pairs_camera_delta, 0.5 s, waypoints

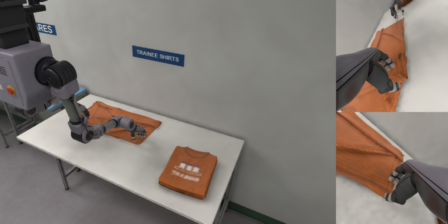R -219 181 1683, -1 84 55, 46 -48 75, 37, tips 15 21 124, 23 72 126, 5 73 125, -13 73 121, -34 74 109. L -653 56 1819, -2 84 53, -100 2 -7, 46, tips 15 -16 124, 23 -77 126, 5 -77 125, -14 -78 122, -35 -78 109. Base. Camera 1900, 2 -85 -53

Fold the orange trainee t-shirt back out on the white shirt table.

R: position x=+0 y=+10 z=+6 rotation rx=+0.1 ry=+0.0 rz=+0.0 grip=-1 thumb thumb_x=+0 thumb_y=+0 thumb_z=+0 index index_x=+0 index_y=+0 index_z=+0 middle middle_x=+0 middle_y=+0 middle_z=+0 ring ring_x=+0 ring_y=+0 ring_z=+0 little little_x=+0 little_y=-1 little_z=+0 | L: position x=+2 y=+10 z=+4 rotation rx=+0.0 ry=+7.3 rz=+4.5 grip=-1 thumb thumb_x=+1 thumb_y=+0 thumb_z=+0 index index_x=+0 index_y=+0 index_z=+0 middle middle_x=+0 middle_y=+0 middle_z=+0 ring ring_x=+0 ring_y=+0 ring_z=+0 little little_x=+0 little_y=+0 little_z=+0 | base forward=+0 left=+0 turn_left=+0.0
